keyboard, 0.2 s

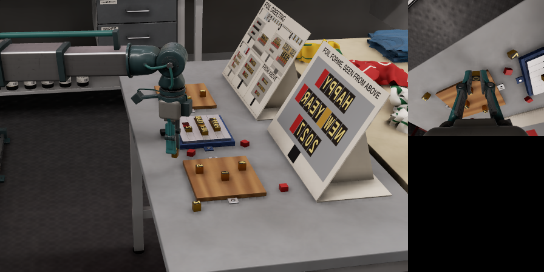R -67 741 1553, 0 100 0, 25 0 97, 17. Base. Camera 808, 1 42 91, 100 -2 0

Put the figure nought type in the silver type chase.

> d5 r18 w34 e10 x10
